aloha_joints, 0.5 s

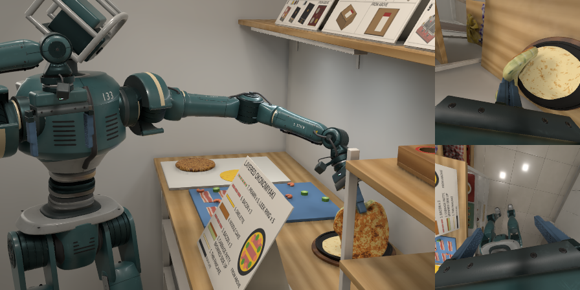R joints 127 43 -92 118 -55 97 -103, 323 -141 398, 0 0 -100, 0 -100 0, 110. L joints 59 78 -68 66 -75 47 49, 528 601 153, 58 -8 -81, -75 32 -58, 1. Torso joints 484. Base. Camera 1476 -552 711, -79 56 -25, 58 81 0
[1.030, 1.364, -1.183, 1.147, -1.314, 0.821, 0.848, 0.01, 2.223, 0.752, -1.604, 2.063, -0.953, 1.701, -1.796, 1.00, 0.484, 0.000, 0.000, 0.000]

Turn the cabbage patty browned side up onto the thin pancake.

[0.760, 1.486, -1.160, 1.161, -0.730, 0.627, 0.371, 0.02, 2.223, 0.753, -1.604, 2.064, -0.953, 1.701, -1.796, 1.00, 0.484, 0.000, 0.000, 0.000]
